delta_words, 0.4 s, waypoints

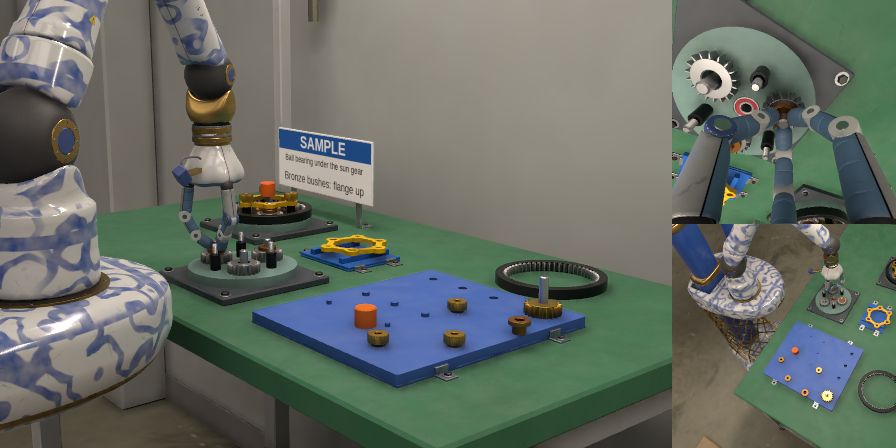R -185 342 1414, 1 100 1, -60 0 80, 10, tips 0 -14 146, 11 6 145, -11 6 145. Base. Camera 1223, 0 22 98, 100 0 0

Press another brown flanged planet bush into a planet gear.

R down 17 near 1 tipaway 0 open 10t500499501i506504504m494504504 B500500500
